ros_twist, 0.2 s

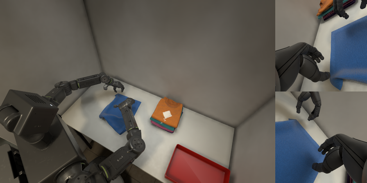R 553 161 87, 8 6 -99, 79 61 10, 33, tips 13 16 105, 18 62 105, 3 62 105, -11 63 102, -23 65 92. L 580 338 77, 3 -2 -100, -84 54 -3, 36, tips 12 -15 105, 17 -63 105, 3 -64 105, -10 -64 102, -24 -66 92. Base. Camera 206 -384 1069, 39 49 -78, 77 -64 -1

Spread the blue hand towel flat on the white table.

right_twist: {linear: {x: 0.059, y: -0.026, z: -0.002}, angular: {x: 0.01, y: 0.00, z: -0.08}}
right_gripper: {position: 0.033}
right_thumb: {thumb_x: 0.000, thumb_y: 0.000, thumb_z: 0.000}
right_index: {index_x: 0.000, index_y: 0.000, index_z: 0.000}
right_middle: {middle_x: 0.000, middle_y: 0.000, middle_z: 0.000}
right_ring: {ring_x: 0.000, ring_y: 0.000, ring_z: 0.000}
right_little: {little_x: 0.000, little_y: 0.000, little_z: 0.000}
left_twist: {linear: {x: 0.009, y: -0.004, z: -0.002}, angular: {x: 0.01, y: -0.04, z: 0.08}}
left_gripper: {position: 0.036}
left_thumb: {thumb_x: 0.000, thumb_y: 0.000, thumb_z: 0.000}
left_index: {index_x: 0.000, index_y: 0.000, index_z: 0.000}
left_middle: {middle_x: 0.000, middle_y: 0.000, middle_z: 0.000}
left_ring: {ring_x: 0.000, ring_y: 0.000, ring_z: 0.000}
left_little: {little_x: 0.000, little_y: 0.000, little_z: 0.000}
cmd_vel: {linear: {x: 0.000, y: 0.000}, angular: {z: 0.00}}
